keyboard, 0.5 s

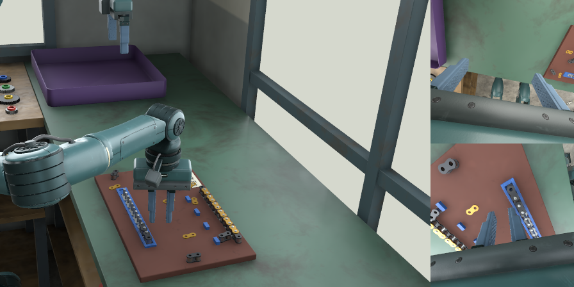R -66 667 1019, -1 100 0, -100 -1 -10, 22. L -224 460 1514, 0 100 0, 39 0 -92, 110. Base. Camera 727, 3 44 90, 100 -7 0

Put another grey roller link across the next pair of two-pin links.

R> d110 f1 s6 k1 e48
